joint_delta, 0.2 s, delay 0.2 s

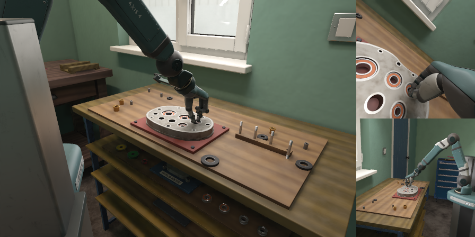R joints 68 15 125 2 0, 258 -455 61, 1 -2 -100, 37 -93 2, 0, tips 15 37 124, 16 57 125, 6 44 74. Torso joints 553. Base. Camera -421 -224 385, 88 -22 -41, -24 -97 1

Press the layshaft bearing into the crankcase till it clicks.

R500519507483500500t500500500i499500500m500500500 T498 B500500500
